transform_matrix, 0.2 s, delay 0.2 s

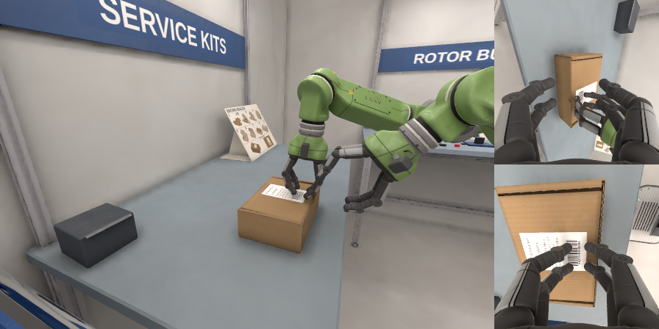R 560 91 956, 11 1 -99, -98 -14 -11, 18, tips 18 -14 147, 18 20 149, -18 20 149, -18 -13 147. L 454 168 1014, 71 9 -70, 70 9 71, 66, tips 19 41 147, 18 -41 147, -18 -41 146, -18 40 147. Base. Camera 366 629 1207, 54 -79 -31, -83 -56 -2
right matrix: 0.138 -0.985 0.105 0.560 -0.990 -0.138 0.007 0.091 0.007 -0.105 -0.994 0.956; gripper: 0.018; thumb: 0.018 -0.014 0.147; index: 0.018 0.020 0.149; middle: -0.018 0.020 0.149; ring: -0.018 -0.013 0.147
left matrix: -0.132 0.696 0.706 0.454 0.991 0.093 0.094 0.168 0.000 0.712 -0.702 1.014; gripper: 0.066; thumb: 0.019 0.041 0.147; index: 0.018 -0.041 0.147; middle: -0.018 -0.041 0.146; ring: -0.018 0.040 0.147
base: 0.000 0.000 0.000

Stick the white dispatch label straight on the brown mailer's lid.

right matrix: 0.138 -0.985 0.105 0.565 -0.990 -0.138 0.007 0.021 0.007 -0.105 -0.994 1.005; gripper: 0.062; thumb: 0.018 -0.040 0.147; index: 0.018 0.040 0.147; middle: -0.018 0.040 0.147; ring: -0.018 -0.040 0.147
left matrix: -0.132 0.695 0.707 0.454 0.991 0.092 0.094 0.168 0.000 0.713 -0.701 1.014; ring: -0.018 0.041 0.147
